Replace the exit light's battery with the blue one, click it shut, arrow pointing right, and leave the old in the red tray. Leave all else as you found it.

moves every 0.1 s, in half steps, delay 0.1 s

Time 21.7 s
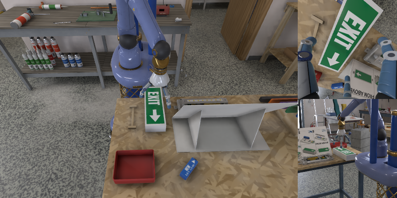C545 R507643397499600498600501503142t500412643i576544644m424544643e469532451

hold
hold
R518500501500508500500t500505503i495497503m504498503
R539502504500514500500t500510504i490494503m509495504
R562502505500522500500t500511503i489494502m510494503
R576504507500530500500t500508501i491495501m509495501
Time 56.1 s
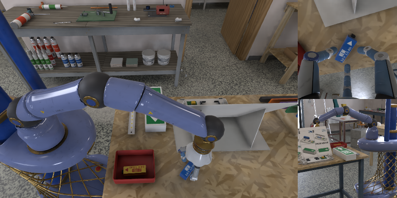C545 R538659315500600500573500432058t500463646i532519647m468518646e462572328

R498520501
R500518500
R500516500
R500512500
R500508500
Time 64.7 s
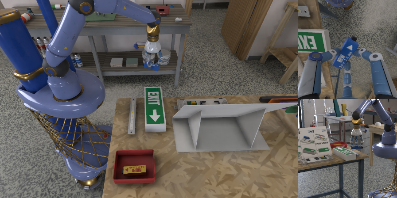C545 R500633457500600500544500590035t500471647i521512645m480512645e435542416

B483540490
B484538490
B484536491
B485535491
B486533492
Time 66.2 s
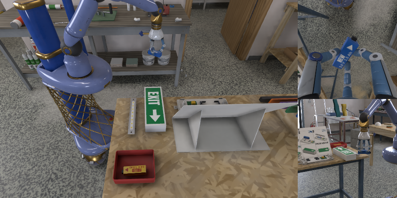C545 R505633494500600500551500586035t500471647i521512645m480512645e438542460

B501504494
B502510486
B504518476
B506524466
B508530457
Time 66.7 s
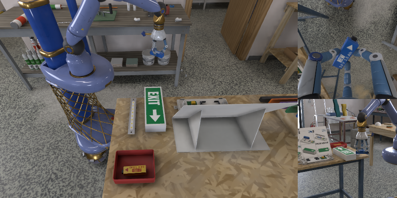C545 R510633491500600500555500583035t500471647i521512645m480512645e440542461

B510536449
B512542441
B514546435
B515550429
B516553424
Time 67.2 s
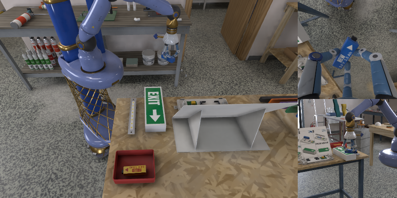C545 R528633476500600500572500570035t500471647i521512645m480512645e453542462

B516555420
B517557419
B517558418
B517557418
B517556420
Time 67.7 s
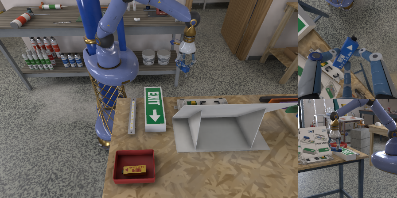C545 R548633450500600500589500545035t500471647i521512645m480512645e471542459

B517554423
B515551427
B514548432
B512544438
B511538446
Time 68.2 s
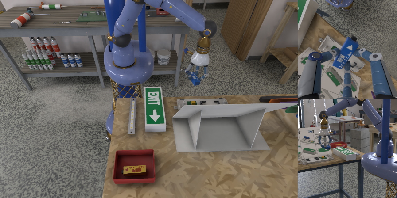C545 R558633422500600500598500520035t500471647i521512645m480512645e487542451

B509533454
B507527462
B505520471
B503513481
B501506491
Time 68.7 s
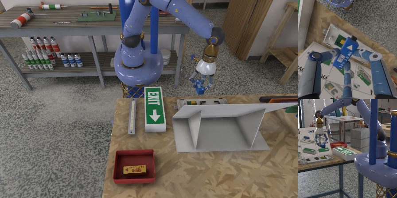C545 R560633406500600500600500505035t500471647i521512645m480512645e495542444

hold
hold
hold
hold
hold
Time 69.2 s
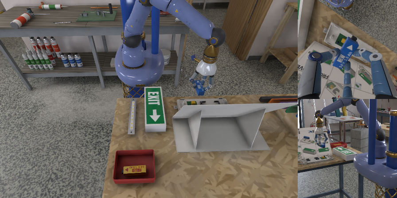C545 R560633406500600500600500504035t500471647i521512645m480512645e495542444

R503500501500494500500
R506502499500486500500
R511506499500476500500
R513508500500470500500
R513508500498466501500
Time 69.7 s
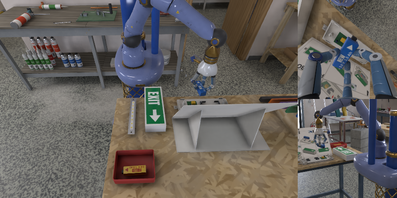C545 R562634406500600500599500517035t500471647i521512645m480512645e496543443

R515508500498462501500
R518510501500460500500
R518510501500462500500
R516510501497462499500
R515510500497462499500
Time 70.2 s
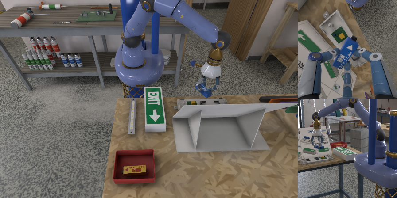C545 R567637405499600499587501550035t500471647i521512645m480512645e498547439

R517510499500462500500
R518508501500462500500
R516510501498460501500
R516510501497460499500
R517510499499462498500
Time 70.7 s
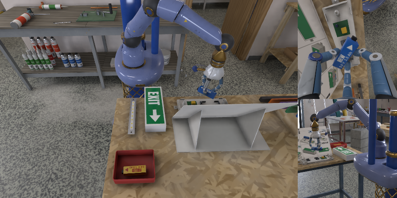C545 R571640405499600498563502578035t500471647i521512645m480512645e501550436

R517508499499462498500
R516510501498462501500
R516510501498462501500
R518510501499460498500
R518510501499462498500
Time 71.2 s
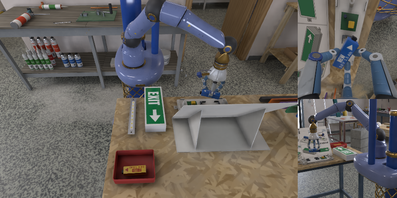C545 R576643405500600497531503595035t500471647i521512645m480512645e503554433

R515510500497464499500
R513512500497464499500
R511518499499472498500
R509526500500480500500
R504532500500488500500
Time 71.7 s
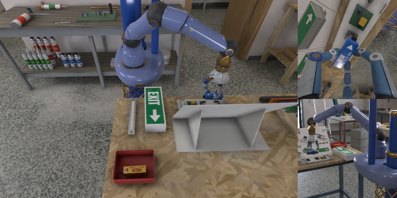C545 R580647405502600496501504600035t500471647i521512645m480512645e505558431

R503532501
R498528501
R498520501
hold
R500502500
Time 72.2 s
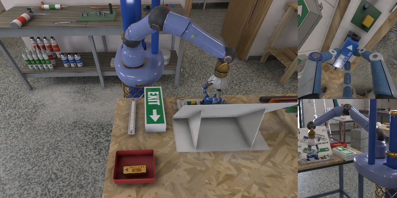C545 R580655405502600496498504600035t500471647i521512645m480512645e507562429

R500500500500498500500
hold
hold
hold
R498502501
R499504503
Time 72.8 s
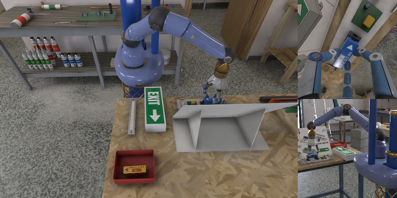C545 R580655405502600496497504600035t500471647i521512645m480512645e507562428

R501506502498500501500
R501508502
R501510502
R500512500
R500512500
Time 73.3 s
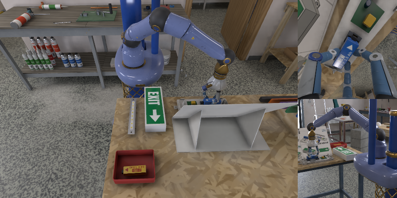C545 R580657406502600495497505600035t500471647i521512645m480512645e508563428

R500510500
R500510500
R500510500
R500508500
hold
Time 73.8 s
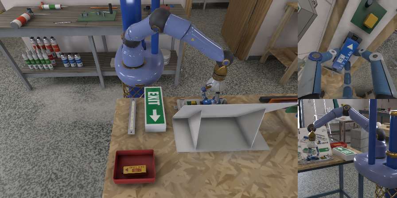C545 R580659406502600495497505600035t500471647i521512646m480512645e508563428

hold
R500502500i495497498m505497498
hold
Rt500508497
Rt500504498i500498499m500498499
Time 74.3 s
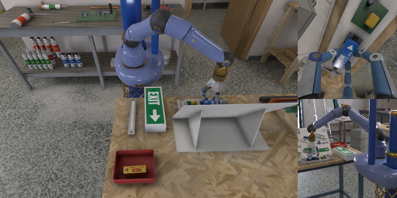C545 R580660406502600495497505600034t500471646i519513645m481513645e508564428

R501498502t500497500i508502501m492502501
Rt500492500i513505502m487505501
R500498500t500492500i514506502m487506502
Ri513506502m486506502
Rt500498500i512506502m493503501
Ri503502500m499501500
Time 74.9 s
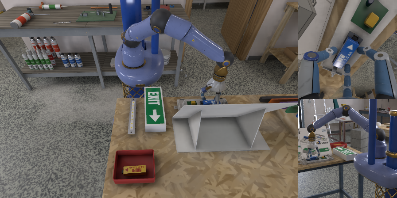C545 R580660406502600495497505600060t500462646i533519646m467519647e508564428

Ri499500500m501500500
Ri497499500m502499500
hold
R500498500t500501500i498499500m502499500
R500492500t500503500i497498499m504498499
R500482500t500506499i493495498m508496498
R498466501t500501500i498499500m502499500
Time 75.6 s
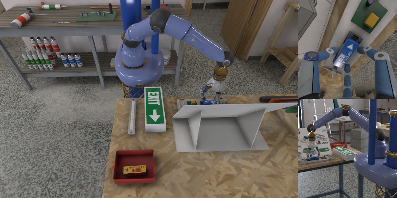C545 R580659406502600495497505600055t500464646i531518646m470518646e508564428

R495454498500502500500t500498501i502501501m497501501
R483452497500508500500t500497501
R468456493502514499500
R449468488502522499500m499501500
R432480485503530501500
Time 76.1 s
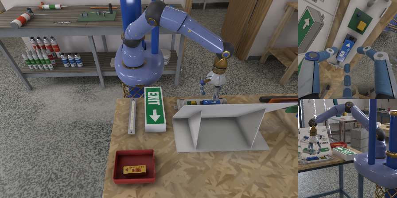C545 R575648405502600495504505600056t500464647i531518647m469518647e503557430

R420492484501534502500
R415498482501536502500
R413500482503538501500
R412500481503538501500
R412498481503538501500
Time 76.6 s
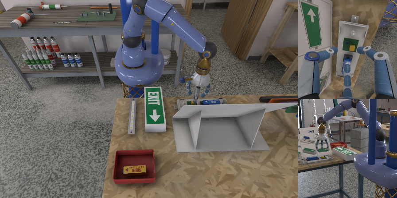C545 R553647400501600496536503593057t500463647i532518647m468518647e490547434

R415498482503538501500
R413500482503538501500
R413500482503538501500
R413500482501538502500
R414500480501536502500
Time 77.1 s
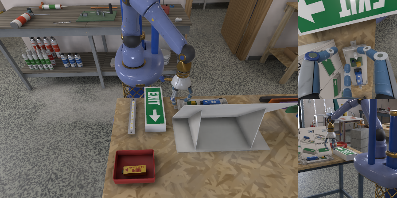C545 R530647396500600498567502575057t500463647i532518647m468518647e478541439

R412500481503536501500
R413500482502538499500
R413500482500538500500
R415500482501538502500
R414500480503538501500
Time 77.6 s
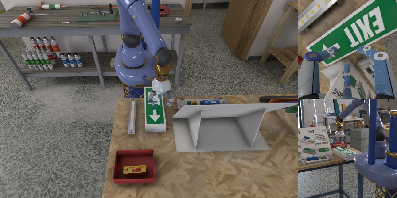C545 R506647391500600498588501547057t500463647i532518647m468518647e470537444

R412500481502538499500
R413500482502536499500
R416502483500536500500
R427510485501532502500
R440520488501526502500
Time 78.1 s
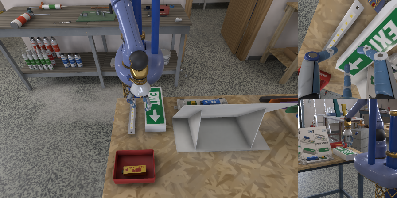C545 R484647386501600499599500514057t500463647i532518647m468518647e462536447

R458532490500518500500e478514481
R476538496500512500500
R488534499
R497528499
R500516500
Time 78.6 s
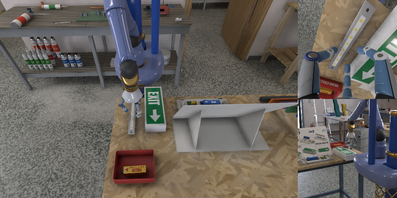C545 R475656384501600500600499502057t500463647i532518647m468518647e458539442

hold
hold
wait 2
R499504503
R497510503
R498516505
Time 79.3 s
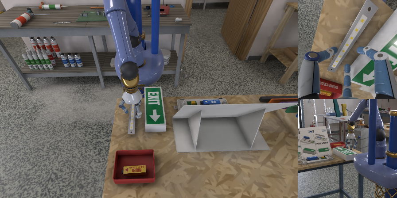C545 R475658384500600500600500502057t500463647i532518647m468518647e458540441

R498520505500502500500
R498522505
R497522503
R498518501
R500514500
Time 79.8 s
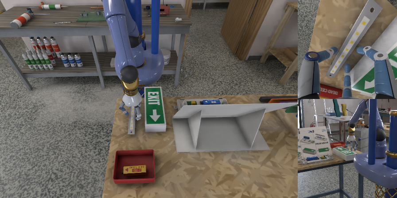C545 R475663385500600500600500502057t500463647i532518647m468518647e458542438

R501510502
R500508500
hold
hold
hold
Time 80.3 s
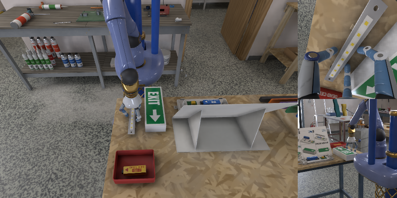C545 R475666385500600500600500501057t500463647i532518647m468518647e458543437

Rt500503500i498499500m502499500
Rt500509500i493496500m507496500
Rt500502499i498499499m502499499
Rt500505498i493496498m507496498
Rt500501500i497498500m503498500
Rt500499501
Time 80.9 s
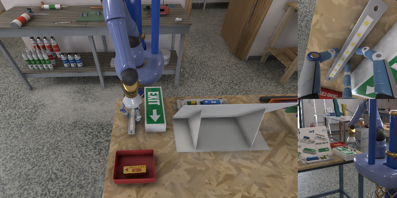C545 R475666385500600500600500501047t500469646i527516646m473516646e458543437

Ri503501501m502498501
Rt500502499i498499499m502499499
Rt500507498i493496498m506496498
hold
Rm505496498
Rt500506499i497496499
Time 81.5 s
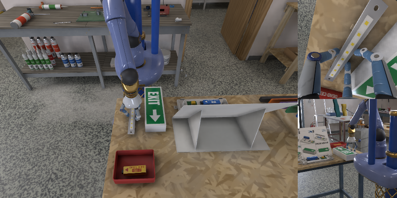C545 R475666385500600500600500501039t500470646i522514646m478514646e458543437

Ri498496499
Ri499496499
R500494500
R500488500t500506498m502496499
R500474500
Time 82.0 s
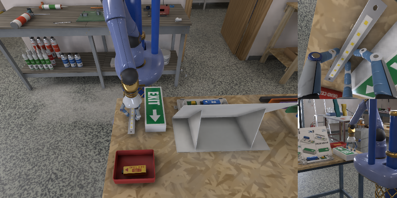C545 R475665385500600500600500501038t500470647i522514646m479514645e458543437

R502462499
R501448502
R503442501500502500500i499496499m501495499
R513444500500506500500
R526454504501512502500
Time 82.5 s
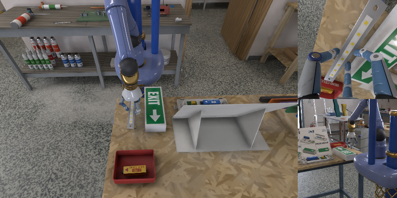C545 R475653386500600499600500500038t500469647i522513646m479514645e458538444

R543468507501520502500
R558482511502526499500
R571492512502532499500
R576498512500536500500
R578500513500538500500
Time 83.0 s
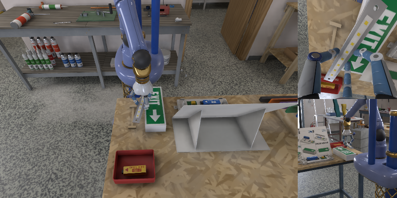C545 R490647388500600500597500477038t500469647i522513645m478513645e465535448

R579500515500536500500
R579500515500536500500
R578500513500538500500i500496500m500495500
R578498513501538497500
R579500515501536497500
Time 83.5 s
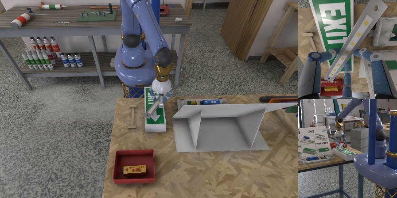C545 R511647391500600500584500445039t500469647i522513646m478513646e475536446

R576500514500536500500
R578500513500536500500
R578500513499536498500
R579500515499536498500
R579498515499538498500
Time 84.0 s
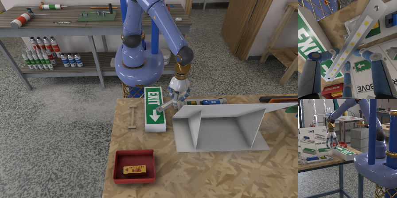C545 R532647395501600500561500421039t500469647i522513646m478513646e486539444

R576500514500538500500
R576500514498536501500
R578500513497536499500
R579500515499536498500
R576500514499536498500
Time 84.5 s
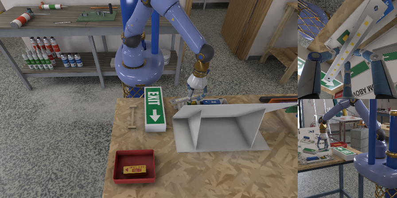C545 R554647398501600499530499405039t500469647i522513646m478513646e498543444

R569504512499532498500
R560510510499528498500
R544516509499520498500i501495499m502496499
R528522505500514500500
R512520503
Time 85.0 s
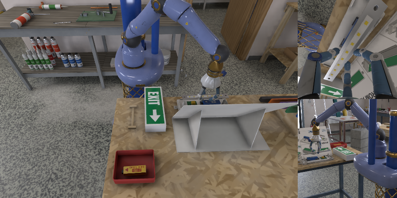C545 R569650401501600499505499400038t500469647i522513646m478513646e510550444

R503516501
R498510501
hold
hold
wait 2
R499500498
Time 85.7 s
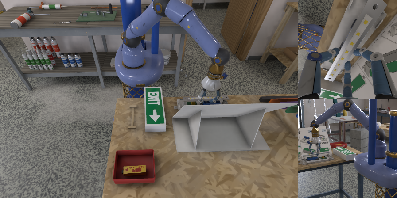C545 R570653401501600499503499400038t500469647i523512646m479513646e512552443

R499502498499502498500
R499504498
R497506499498502501500
R497508499
R500510500
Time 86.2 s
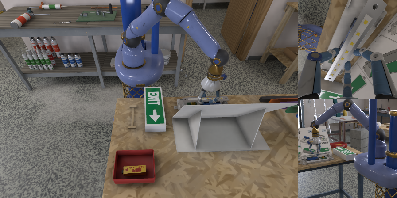C545 R570654401502600499502498400038t500469647i523512646m479513646e512552443

R500510500
R500508500
R500506500
R500506500
hold
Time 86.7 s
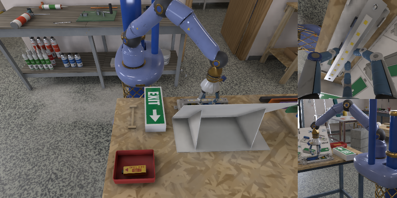C545 R570656401501600498502498400038t500469647i522512646m479513646e513553442

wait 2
R500498500t500504499i500498500m500498499
Rt500499500i500499500m500499500
Ri501500500m499500500
R500498500t500499500i502501500m498501500
Rt500498500i503501500m498501500
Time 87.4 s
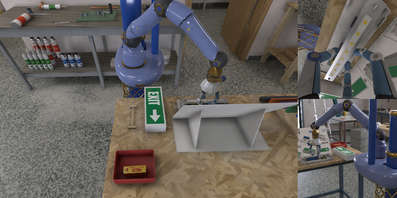C545 R570657401502600498502498400040t500467647i523513646m478513646e513553442

Rt500498500i503502500m497502500
Rt500495499i507504500m492504500
Rt500497499
Rt500499500
hold
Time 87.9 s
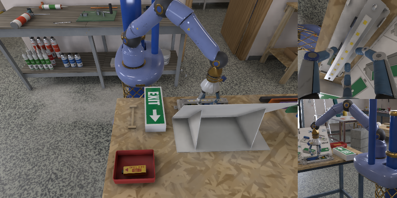C545 R570657401502600498502498400053t500462646i529516646m471517646e513553442

R500498500t500498500i504503500m496502500
R500488500t500492500i509505501m491505501
R500476500t500487500i513508501m487507501
R496464502500498500500t500484500i515509500m485508500
R493456503500496500500t500483500i515509500m484509500
